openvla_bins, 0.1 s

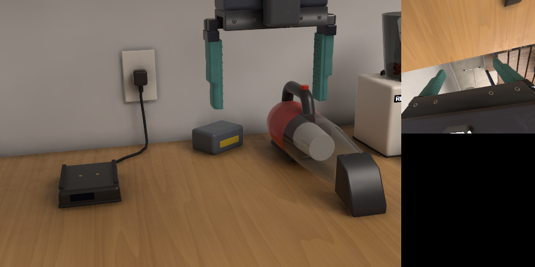R 77 -45 560, 3 95 30, 98 -9 18, 110. Camera 366, -3 -95 -30

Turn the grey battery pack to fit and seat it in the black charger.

127 127 135 130 131 129 213
